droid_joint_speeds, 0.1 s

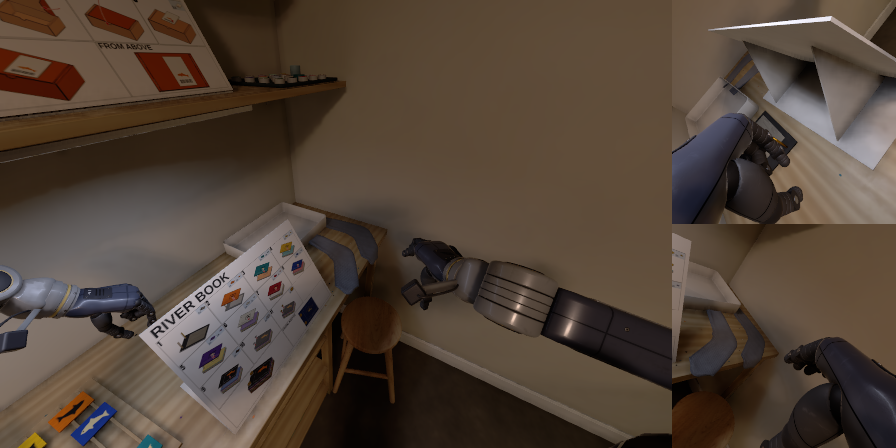R joints 73 87 -78 134 46 -72 65, 452 -218 282, 34 0 -94, 94 0 34, 96, tips 15 -12 123, 21 106 124, 4 106 125, -13 107 122, -28 104 102. L joints 72 62 -55 75 88 -95 -62, 472 398 168, 1 -4 -100, -54 84 -4, 13, tips 15 -27 124, 16 -67 125, 6 -43 74, -10 -40 66, -21 -39 59. Torso joints 605. Base. Camera 121 -9 664, 82 -9 -57, -11 -99 0

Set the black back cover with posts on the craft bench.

[0.00, 0.00, 0.00, -0.01, 0.01, 0.00, 0.00, 0.00, 0.000, 0.000, 0.000, 0.000, 0.000, 0.000, 0.000, 0.000, 0.000, 0.000, 0.000, 0.000, 0.000, 0.000, 0.000, -0.47, -0.06, -0.03, -0.55, -0.09, 0.35, -0.24, 0.83, 0.000, 0.000, 0.000, 0.000, 0.000, 0.000, 0.000, 0.000, 0.000, 0.000, 0.000, 0.000, 0.000, 0.000, 0.000, -0.002, 0.000, 0.000, 0.00]
